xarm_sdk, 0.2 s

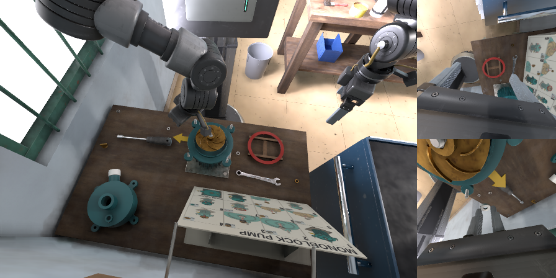R 405 -121 192, -28 -30 -91, 73 -68 -1, 19. L 424 337 295, 0 0 -100, 87 -50 0, 110. Base. Camera 770 -37 758, -45 1 -89, -1 100 1
right.set_servo_cartesian([404.9, -120.5, 192.1, -179.7, 24.2, 47.4])
right.set_gripper_position(148)
left.set_servo_cartesian([424.3, 337.2, 294.8, 180.0, 0.1, 60.0])
left.set_gripper_position(850)
base.move(0.0, 0.0, 0.0)

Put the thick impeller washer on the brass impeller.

right.set_servo_cartesian([434.6, -73.8, 219.9, -179.7, 24.2, 42.4])
right.set_gripper_position(0)
left.set_servo_cartesian([424.1, 337.3, 294.8, 180.0, 0.2, 60.0])
